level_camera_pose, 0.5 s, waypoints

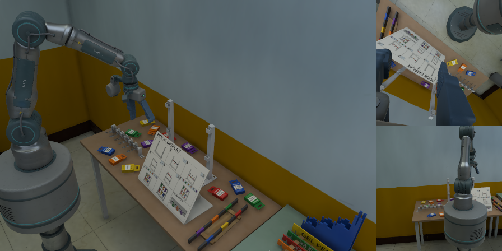R -240 757 1231, 0 100 0, -87 0 50, 90. Base. Camera 1240, 0 55 84, 100 -1 0
R440689558500600500413500550090 B500500500

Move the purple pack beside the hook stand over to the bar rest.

R441690558500600500413500550090 B570445500
